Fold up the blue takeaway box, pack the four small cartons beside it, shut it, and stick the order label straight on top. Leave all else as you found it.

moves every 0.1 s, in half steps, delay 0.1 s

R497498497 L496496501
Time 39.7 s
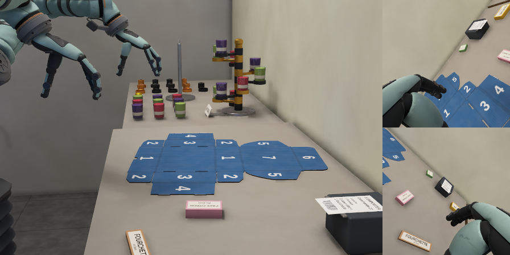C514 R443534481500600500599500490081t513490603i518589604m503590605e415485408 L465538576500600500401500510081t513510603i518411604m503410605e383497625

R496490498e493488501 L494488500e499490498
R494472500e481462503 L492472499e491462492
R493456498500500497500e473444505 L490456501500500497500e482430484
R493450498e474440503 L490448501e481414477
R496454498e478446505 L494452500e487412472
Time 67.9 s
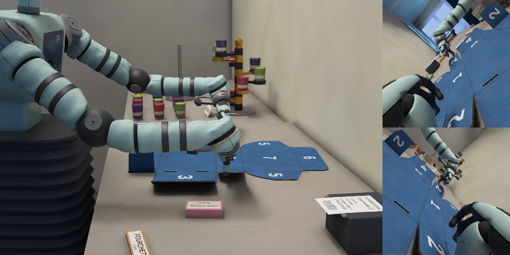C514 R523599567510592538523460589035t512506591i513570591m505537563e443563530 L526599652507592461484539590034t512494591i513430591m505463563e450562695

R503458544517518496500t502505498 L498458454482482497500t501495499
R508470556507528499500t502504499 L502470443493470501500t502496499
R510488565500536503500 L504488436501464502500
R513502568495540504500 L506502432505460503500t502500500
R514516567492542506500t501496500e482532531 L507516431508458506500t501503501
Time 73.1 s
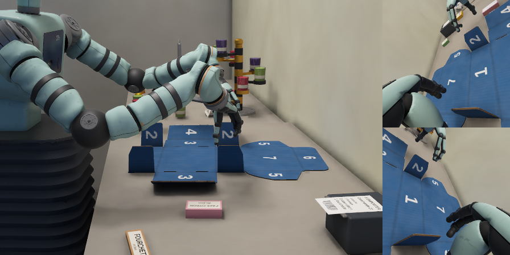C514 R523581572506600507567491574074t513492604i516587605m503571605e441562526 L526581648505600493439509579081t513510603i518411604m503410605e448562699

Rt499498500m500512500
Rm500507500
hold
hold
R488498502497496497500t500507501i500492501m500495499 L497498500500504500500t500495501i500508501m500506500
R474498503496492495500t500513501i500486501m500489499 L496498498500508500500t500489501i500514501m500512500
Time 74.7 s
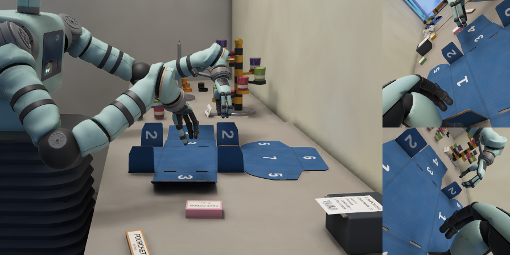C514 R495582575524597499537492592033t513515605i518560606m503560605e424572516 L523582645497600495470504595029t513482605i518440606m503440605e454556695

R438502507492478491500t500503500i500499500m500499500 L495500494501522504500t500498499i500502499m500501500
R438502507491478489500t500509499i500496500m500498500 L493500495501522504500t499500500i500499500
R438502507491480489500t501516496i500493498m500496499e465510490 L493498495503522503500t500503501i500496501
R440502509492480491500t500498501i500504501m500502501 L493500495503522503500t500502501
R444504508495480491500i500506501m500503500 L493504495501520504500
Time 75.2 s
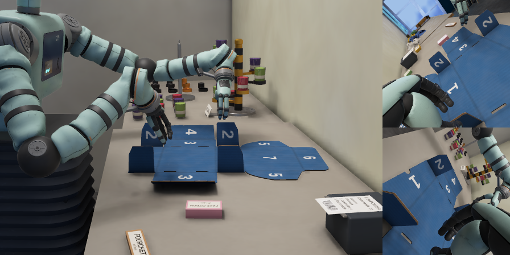C514 R479583577535594497517496598016t513526603i518553604m503556605e414574511 L522583644492600498491501600025t513479604i518443605m504442605e458552690

R453510506495482491500m500504501 L493508495501516502500
R469522503496488495500 L495520497501510502500
R481532503 L497530500501506502500
R491528502499498498500e479518515 L497528500
R498518501e486514514 L497518500
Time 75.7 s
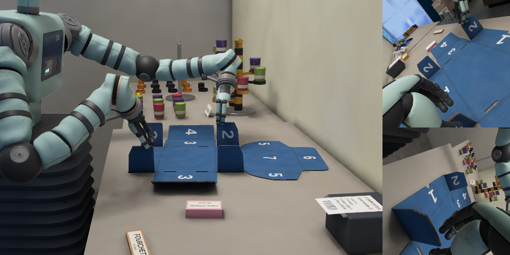C514 R469588578540591499504500600026t513520605i518558605m503558605e404577510 L521588643489599500504500600026t513480605i518442605m504442605e460550685

R498508501 L498508501
hold
hold
hold
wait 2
L496494501
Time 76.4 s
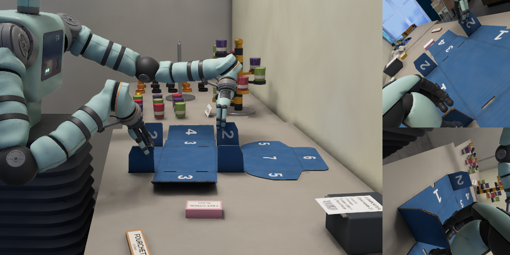C514 R469591578541591498504500600026t513520605i518558605m503559605e402579512 L521591643489599500504500600026t513480605i518442605m504442605e460550685

hold
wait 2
Rt500507500i500495500m500495500
R498498501
Rt500507500i500495500m500495500
Rt500506500i500495500m500495500
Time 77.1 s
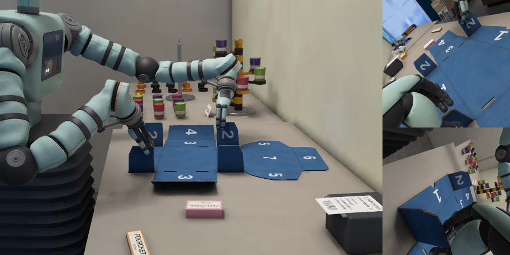C514 R469591578541591498504500600022t513522605i518556605m503557605e402579512 L521591643489599500504500600026t513480605i518442605m504442605e460550685

Rt500506500i500495500m500495500
Rt500506500i500495500m500495500
Rt500506500i500494500m500494500
Rt500506500i500494500m500495500
Ri500494500m500494500
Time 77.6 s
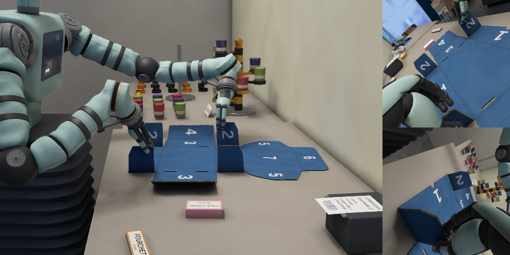C514 R469591578541591498504500600004t513532605i518548606m503548606e402579512 L521591643489599500504500600026t513480605i518442605m504442605e460550685

Rt500508497i500495498m500498499
Rt502521490i499487494m500494496
Rt504533481i498480489m501491494
Rt505535478i498478487m501489493
R498496504i497477487m501488494
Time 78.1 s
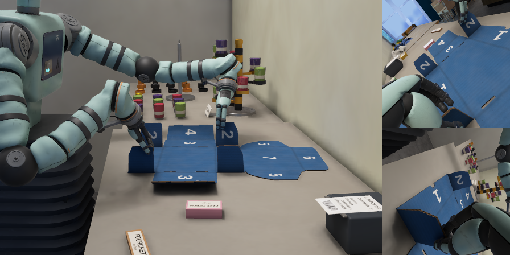C514 R469591578541591498504500600000t513535605i518545606m503545605e402579512 L521591643489599500504500600026t513480605i518442605m504442605e460550685

Rt504534479
R498498504
R498498504m498488493
R498498504
R498498504
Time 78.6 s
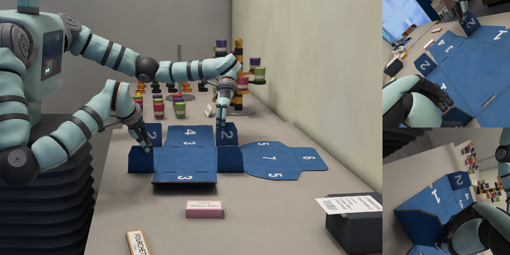C514 R469591579541591498504500600000t513536604i518545605m507545605e402579512 L521591643489599500504500600026t513480605i518442605m504442605e460550685

R498498504
R498498504
R498500504
R498502504t505534479i497478488
R500504503
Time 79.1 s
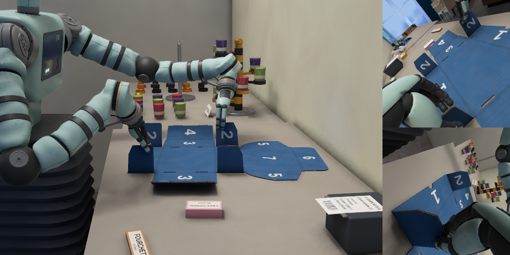C514 R469591580541591498504500600000t513536604i518545605m507545605e403580513 L521591643489599500504500600026t513480605i518442605m504442605e460550685

R501506502501500507500
R506508500501500517500
R513508500500500528500
R522508498501500538500
R529508497502500546500e571468501
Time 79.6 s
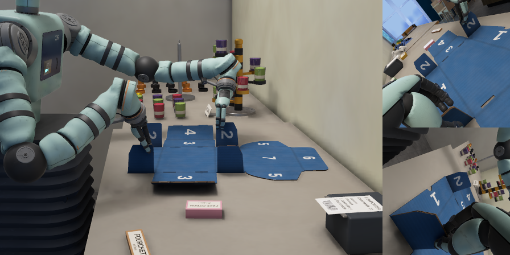C514 R469591581530595499504500600000t513536604i518545605m507545605e409577512 L521591643490599500504500600026t513480605i518442605m504442605e460550685

R533508496501500548500e572466508
R536510496501502541500e561470511
R537512495500502531500e547478515
R530512496501500520500
R522512498
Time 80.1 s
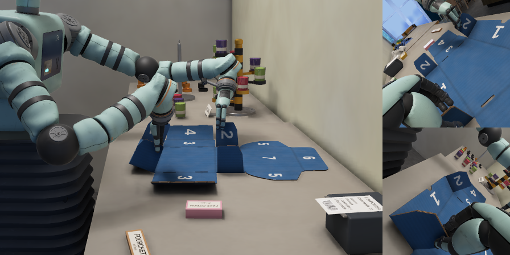C514 R476591580496600500504500600000t514536604i518545605m508546605e427567513 L521591643490599500504500600026t513480605i518442605m504442605e460550685

R513510497
hold
hold
hold
R505510496 Lt500494500i500505500m500504500
